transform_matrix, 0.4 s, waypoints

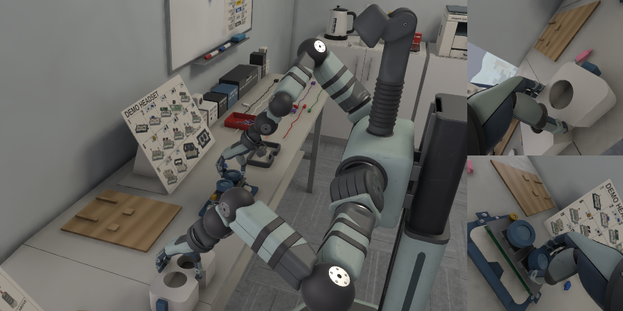R 453 13 85, -1 -1 -100, 98 22 -2, 45, tips 12 10 104, 18 66 106, 4 69 105, -11 63 103. L 416 417 56, 1 1 -100, -100 0 -1, 75, tips 13 4 105, 17 -85 106, 3 -83 105, -11 -83 102. Base. Camera 46 1076 752, 31 -83 -47, -93 -37 3
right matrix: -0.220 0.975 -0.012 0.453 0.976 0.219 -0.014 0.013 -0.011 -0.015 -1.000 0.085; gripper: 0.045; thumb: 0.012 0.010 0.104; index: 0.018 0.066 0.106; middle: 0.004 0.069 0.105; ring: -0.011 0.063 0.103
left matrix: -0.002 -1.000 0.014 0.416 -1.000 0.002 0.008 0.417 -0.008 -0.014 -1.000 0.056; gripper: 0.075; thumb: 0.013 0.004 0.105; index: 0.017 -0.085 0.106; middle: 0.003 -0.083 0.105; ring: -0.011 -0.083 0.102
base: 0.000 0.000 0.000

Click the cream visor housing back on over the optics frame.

right matrix: -0.219 0.975 0.036 0.451 0.974 0.221 -0.046 0.013 -0.053 0.025 -0.998 0.081; gripper: 0.029; thumb: 0.014 0.023 0.102; index: 0.018 0.059 0.105; middle: 0.004 0.067 0.104
left matrix: -0.001 -1.000 0.016 0.415 -1.000 0.001 0.008 0.417 -0.008 -0.016 -1.000 0.085; gripper: 0.060; thumb: 0.013 -0.008 0.106; index: 0.017 -0.080 0.107; middle: 0.003 -0.078 0.105; ring: -0.010 -0.079 0.103
